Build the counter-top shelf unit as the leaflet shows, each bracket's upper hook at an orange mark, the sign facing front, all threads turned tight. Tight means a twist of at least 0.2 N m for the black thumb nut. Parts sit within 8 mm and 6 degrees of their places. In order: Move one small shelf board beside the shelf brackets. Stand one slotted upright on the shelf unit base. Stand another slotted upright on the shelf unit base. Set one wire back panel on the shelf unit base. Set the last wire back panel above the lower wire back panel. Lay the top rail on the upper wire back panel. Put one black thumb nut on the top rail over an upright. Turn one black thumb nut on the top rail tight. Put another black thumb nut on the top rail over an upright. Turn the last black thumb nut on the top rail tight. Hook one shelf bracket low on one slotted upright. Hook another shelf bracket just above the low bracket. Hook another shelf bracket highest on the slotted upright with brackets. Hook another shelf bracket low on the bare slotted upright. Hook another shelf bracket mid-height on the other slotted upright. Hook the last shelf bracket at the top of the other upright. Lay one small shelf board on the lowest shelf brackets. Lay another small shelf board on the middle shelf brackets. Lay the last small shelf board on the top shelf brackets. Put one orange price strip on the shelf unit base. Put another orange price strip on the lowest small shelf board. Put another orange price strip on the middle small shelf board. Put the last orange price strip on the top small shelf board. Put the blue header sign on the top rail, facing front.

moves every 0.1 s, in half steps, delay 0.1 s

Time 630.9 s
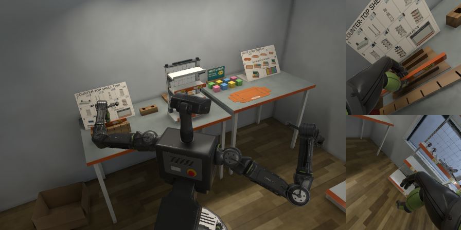C532 R665708486507600506578491562042t515518624i524575625m506575625r490540566l479539559e622716418 L362732614501600495539494408005t515463625i524443625m506443625r490458556l478459551e380701521

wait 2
R501494502e500494500 L503492501e500498500
R501484502e500484500 L503482501e500488500
R501474502e500472500 L501472502500502500500e500474500
R503464501e500464500 L501464502e500466500
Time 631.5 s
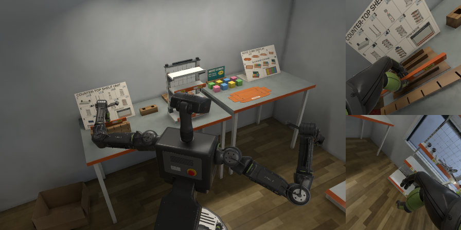C532 R665705486507600506578491562042t515518624i524575625m506575625r490540566l479539559e622712418 L362729614501600494539494408005t515463625i524443625m506443625r490458556l478459551e380698521

R503456501e501458502 L501454502e501460502
R501448502e504452502 L501446502e501456502
R501452502e503456501 L501452502e501458502
R501460502e501460502 L503458501e500460500
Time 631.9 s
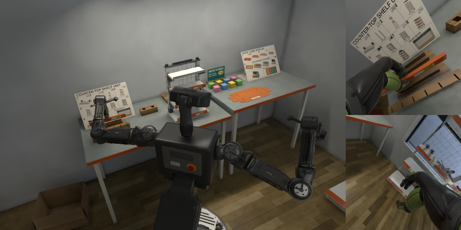C532 R665695486507600506578491562042t515518624i524575625m506575625r490540566l479539559e623703419 L362719614501600495538495408005t515463625i524443625m506443625r490458556l478459551e380689521

R501462502e500460500 L501460502e500460500
R501462502e499462498 L501462502e500462500
R501460502e500460500 L501460502e500462500
R503462501e500462500 L502458499e499460498
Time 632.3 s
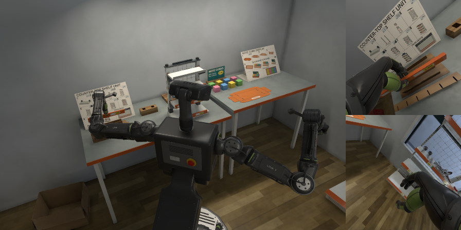C532 R665685486507600506578491562042t515518624i524575625m506575625r490540566l479539559e623694419 L362709614501600495538495408005t515463625i524443625m506443625r490458556l478459551e380681521

R503464501e500462500 L502460499e500462500
R501464502e500464500 L501462502e500462500
R501462502e500464500 L501462502e501462502
R501464502e500462500 L501464502e500462500
